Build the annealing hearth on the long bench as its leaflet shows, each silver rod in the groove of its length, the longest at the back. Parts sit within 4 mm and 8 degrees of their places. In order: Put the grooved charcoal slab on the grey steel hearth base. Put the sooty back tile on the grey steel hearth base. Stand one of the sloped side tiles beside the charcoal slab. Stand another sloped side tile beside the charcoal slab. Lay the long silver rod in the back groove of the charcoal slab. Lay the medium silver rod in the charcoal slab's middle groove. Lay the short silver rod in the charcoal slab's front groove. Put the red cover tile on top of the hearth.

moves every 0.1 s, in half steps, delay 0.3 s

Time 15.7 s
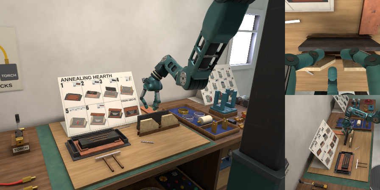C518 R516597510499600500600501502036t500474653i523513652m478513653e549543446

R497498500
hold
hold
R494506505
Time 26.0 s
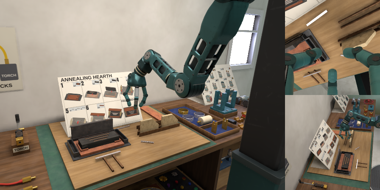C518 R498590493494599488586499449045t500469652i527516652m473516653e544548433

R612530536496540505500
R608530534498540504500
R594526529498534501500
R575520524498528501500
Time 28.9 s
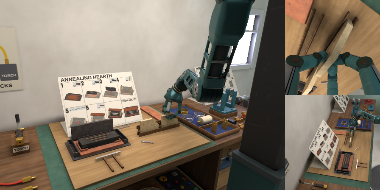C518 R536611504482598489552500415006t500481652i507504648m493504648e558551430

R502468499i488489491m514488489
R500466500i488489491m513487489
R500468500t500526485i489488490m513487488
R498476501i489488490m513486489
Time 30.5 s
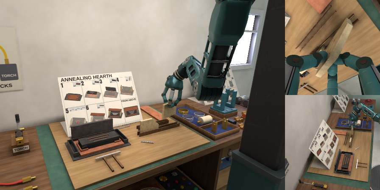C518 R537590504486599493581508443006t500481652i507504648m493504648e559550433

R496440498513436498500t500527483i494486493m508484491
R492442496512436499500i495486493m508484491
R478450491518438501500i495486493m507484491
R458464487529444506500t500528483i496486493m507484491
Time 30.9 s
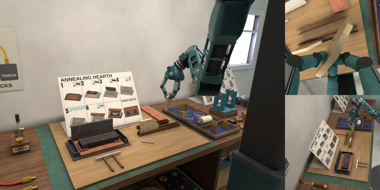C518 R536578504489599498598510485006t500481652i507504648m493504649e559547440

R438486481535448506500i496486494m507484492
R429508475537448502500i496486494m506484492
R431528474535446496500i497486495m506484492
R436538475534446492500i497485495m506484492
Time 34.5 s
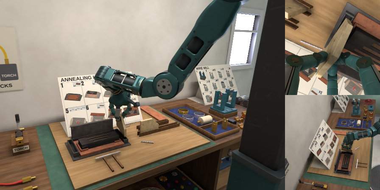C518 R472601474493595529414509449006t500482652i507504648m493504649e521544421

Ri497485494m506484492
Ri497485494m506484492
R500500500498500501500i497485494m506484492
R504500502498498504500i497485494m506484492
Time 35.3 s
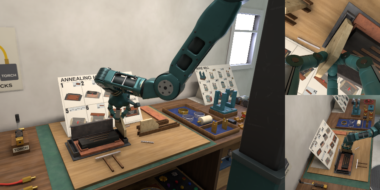C518 R472601474490596528415506448006t500482652i507504648m493504649e523545420

R499508496i497485494m506484492
R501506494498498501500i497485494m506484492
R503508498498498504500i497485494m506484492
R507512500496500508500i497485494m506484492
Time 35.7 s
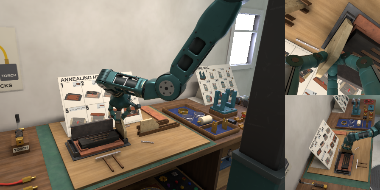C518 R472603474489596527415506448006t500482652i507504648m493504649e523545420

R505516504494500505500i497485494m506484492
R500520510489500498500i497485494m506484492
R494520512487500492500i497485494m506484492
R493518510490500493500i497485494m506484492
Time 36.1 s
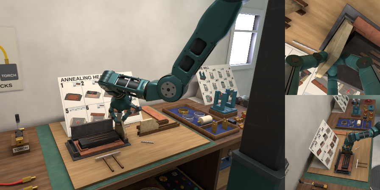C518 R473606474486596525415501447006t500482652i507504648m493504649e525546420

R496512505494500495500i497485494m506484492
Ri497485494m506484492
Ri497485495m506484493
Ri497485495m506484493
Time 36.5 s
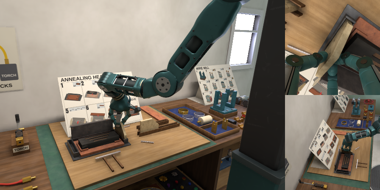C518 R472610475490598517415501447006t500482651i507504648m493504648e520543424

R500500500i497485495m506484493
R498502501t500515493i497495498m504494497
Rt500500499i500500499m501500500
Rt500499500i501500500m499500500
R500502500t500499500i502501500m498501500
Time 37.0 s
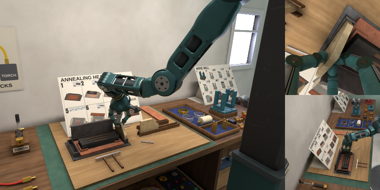C518 R472610475490598517415501447007t500481652i508504648m493504649e520543424

Rt500499500i502501500m498501500
Rt500499499i503502500m497502500
Rt500497499i504502500m496502500
hold
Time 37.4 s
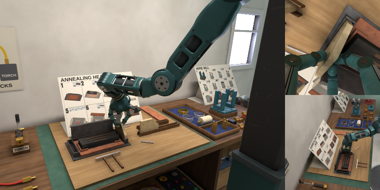C518 R472610475490598517415501447011t500478652i509505648m492505649e520543424

Rt500499501i503501501
Rt500501501i505503503m494504502
Rt500501501i506504503m493504503
Ri506504503m493504503
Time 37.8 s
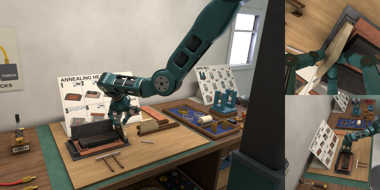C518 R472610475490598517415501447018t500476651i513507648m488507649e520543424

Rt500499500m495503502
Ri503502501
hold
R500496500
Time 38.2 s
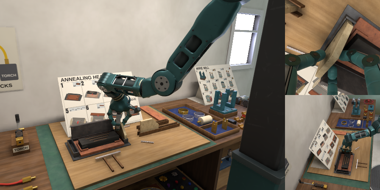C518 R472610475490598517415501447028t500476652i519511652m481511652e520543424

R500488500
R500478500
R500468500
R500464500497508502500t500494500i505503500m494503500
R500466500494522505500i506503500
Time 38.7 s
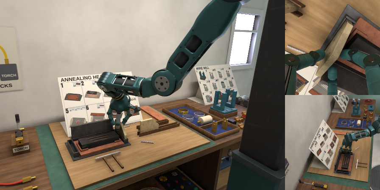C518 R472608475490598517415501447031t500476652i521512652m479512652e520543424

R498470507491538512500t500495500m495503500
R494472515491548522500
R486478525492552529500
R478488531490554533500
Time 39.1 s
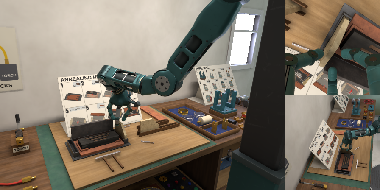C518 R472602475489598516410497456041t500470652i525515652m475514652e519542426

R472496533487558530500
R470500533484560522500
R472500529479562516500
R478500524478562511500
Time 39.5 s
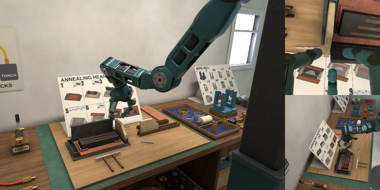C518 R468598481474595516403474498045t500469652i527515652m473515652e519539432

R486498518480564513500
R495498514484564515500
R503496508487564520500
R511494502488562521500
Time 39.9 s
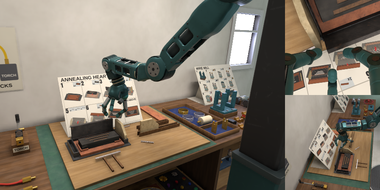C518 R463598486472595515413468537045t500469652i527515652m473515652e514531442

R520492497490562523500
R525490494491562524500
R532488489490562523500
R538484487485562516500
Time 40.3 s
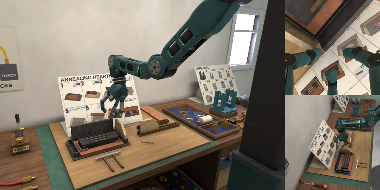C518 R464597487467592522448463577045t500469652i527515652m473515652e521536441

R542482489480562513500
R544482492474562509500
R545486494470560507500
R548490497468558504500
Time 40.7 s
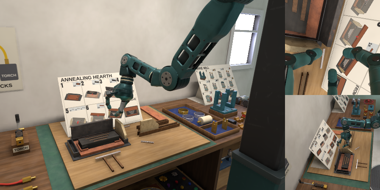C518 R470594485466590528486466593045t500469652i527515652m473515652e531544435

R551496502464556499500
R555498506462556496500
R559500509460554493500
R561502512458552491500
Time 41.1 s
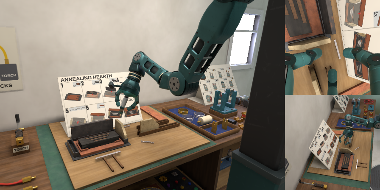C518 R480591484473594522528486595045t500469652i527515652m473515652e538546435

R561506515461554492500
R556512515466556491500
R548518514472558493500
R538522514479562496500
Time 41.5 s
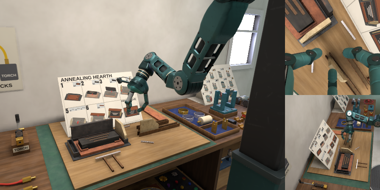C518 R494592485483598501565511575045t500469652i527515652m473515652e542546439

R534524512485564496500
R530522513488564497500
R527520512488558497500
R523518510490548497500
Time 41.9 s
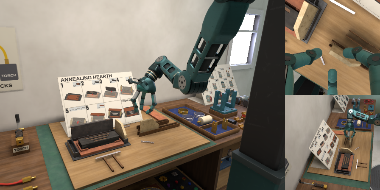C518 R502595488484598491588518543045t500469652i527515652m473515652e548547437

R516512508493534498500
R507506502
hold
hold
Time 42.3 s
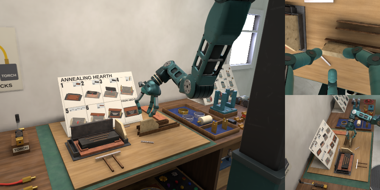C518 R507599490482598489598518506045t500469652i527515652m473515652e551549433

R502512499501500502500
R502524499
R502536499
R500542500
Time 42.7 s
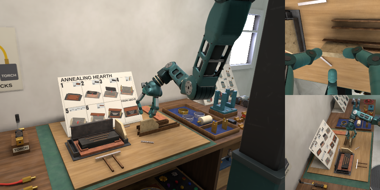C518 R507600490482598489598518502045t500469652i527515652m473515652e551550432

R500538500
R500528500502500499500t500502500i498499500m502499500
R500518500t500508500i493496500m507496500
R500512500t500511500i490494500m510494500
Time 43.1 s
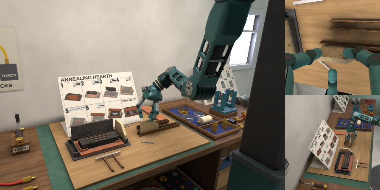C518 R508607490481598489598519501045t500469652i527515652m473515652e551550432

R500506500t500512500i490494500m510494500
Rt500502499i497498499m503498499
Rt500509496i488493494m512493494
Rt500504500i496498500m503498500
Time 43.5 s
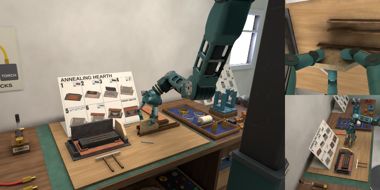C518 R508611490482598490598518501028t500478652i519511653m480511652e551550432

Rt500502501i503501501m498501501
Rt500501502
Rt500504501
Rt500507496i489494495m511494495
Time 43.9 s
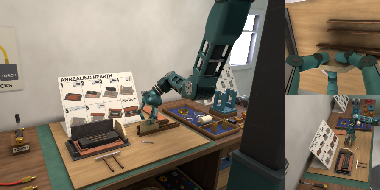C518 R508611490482598490598518501016t500484651i513508651m484509652e551550432

Rt500511493i481489491m518490491
Rt500507495i486492494m514492493
Rt500508496m517490491
R500496500t500508496i490494494m521488488
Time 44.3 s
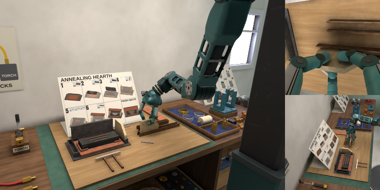C518 R508611490482598490598518501013t500488651i512507650m484509652e551550432

R500492500t500509495i488493492m522486486
R500486500t500510494i486492490m522487487
R500480500i485492490
R500474500t500510494m523487486
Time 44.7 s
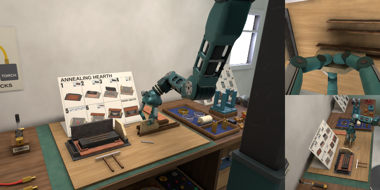C518 R508611490482598490598518501008t500490649i508505649m484509652e551550432

R500468500t500511494i484491489m525486485
R500466500t500512493i482490487m527484482
R502468499t500513492i481489485m529483480
R500476500
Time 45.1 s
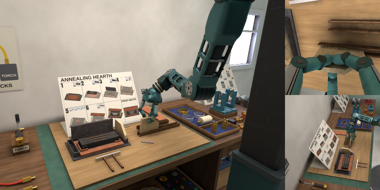C518 R508606490482598490598518501007t500492649i507504649m484509652e551550432

hold
R500496500
hold
hold
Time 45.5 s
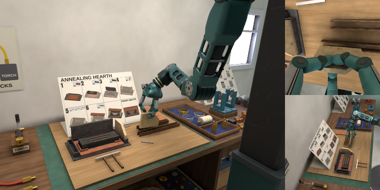C518 R508601490482598490598518501006t500493648i507504648m484510652e551550432

R499470498
R498440497500496500500
R490418490506478501500
R483418478508460501500
R476432471511444502500
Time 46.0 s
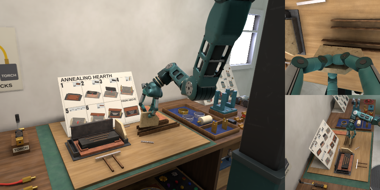C518 R508597490482598490598518502006t500493648i507504648m484510652e551550432

R472456466512438503500
R463478460520440507500
R452492453527444512500
R448504447532446513500
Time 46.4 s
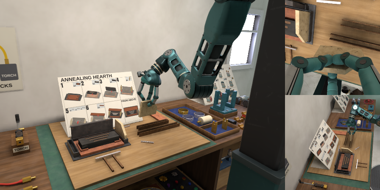C518 R504583485484598492593518531006t500493648i507504648m484510652e548548436

R449510448535446514500
R450516450538446511500
R452518453537448510500
R455518456538448507500
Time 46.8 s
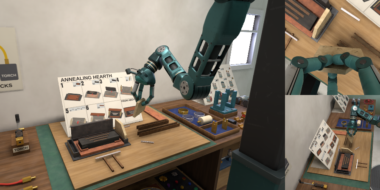C518 R494582476478597504572514568006t500493648i507504648m484510652e546550428

R457516462538446504500
R460516470540446503500
R462518473538446501500
R466518478537446500500
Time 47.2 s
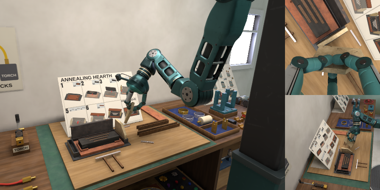C518 R484585468468593520541495591006t500493648i507504648m484510652e546552420

R468516484536446495500
R470516487535444494500
R471514492535444494500
R471514494535444494500
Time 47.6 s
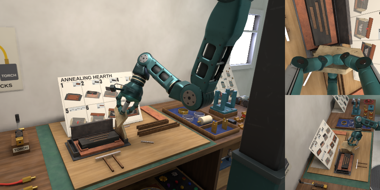C518 R475589463457585531500466594006t500493648i506504648m484510652e545553417

R473512498534444492500
R474510499532444489500
R476506501532444486500
R476504501531444484500
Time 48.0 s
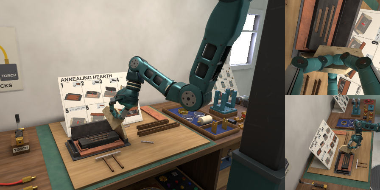C518 R470592462450580533468448579006t500493648i506504648m483510652e542553416

R477502500528444484500
R478500501527442480500
R478496501526444478500
R477492500525444476500
